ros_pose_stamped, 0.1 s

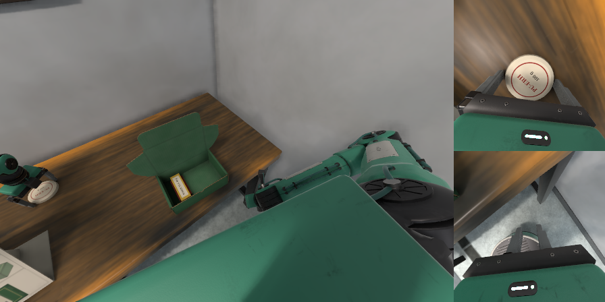R 325 -251 750, 36 -8 -93, -21 -98 0, 31. L 703 566 796, 9 14 -99, 86 -51 1, 110. Base. Head -24 52. Camera 124 -30 1445, 56 -25 -79, -40 -91 0
right_pose: {position: {x: 0.3249, y: -0.2514, z: 0.7497}, orientation: {x: 0.977, y: -0.103, z: 0.188, w: 0.022}}
right_gripper: {position: 0.0305}
left_pose: {position: {x: 0.7031, y: 0.5656, z: 0.7958}, orientation: {x: -0.864, y: -0.496, z: -0.075, w: 0.040}}
left_gripper: {position: 0.1100}
base: {forward: 0.0000, left: 0.0000, turn_left: 0.000}
head: {pan: -0.417, tilt: 0.907}

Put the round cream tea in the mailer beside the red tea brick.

right_pose: {position: {x: 0.3248, y: -0.2514, z: 0.7497}, orientation: {x: 0.977, y: -0.103, z: 0.188, w: 0.021}}
left_pose: {position: {x: 0.7027, y: 0.5655, z: 0.7965}, orientation: {x: -0.864, y: -0.496, z: -0.077, w: 0.037}}
left_gripper: {position: 0.0940}
head: {pan: -0.415, tilt: 0.906}
